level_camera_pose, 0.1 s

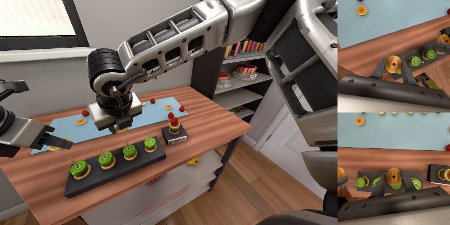R -151 248 263, -26 90 35, 79 -1 61, 41. L -298 248 196, 7 91 42, 98 0 -18, 40. Base. Camera 388, 0 59 81, 100 0 0
R462562316474590535579499561041 L425562299507591542598500482040 B500500500

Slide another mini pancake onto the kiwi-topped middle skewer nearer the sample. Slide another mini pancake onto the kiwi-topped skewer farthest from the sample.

R466562310473590533577499564040 L432562294509591541598499480040
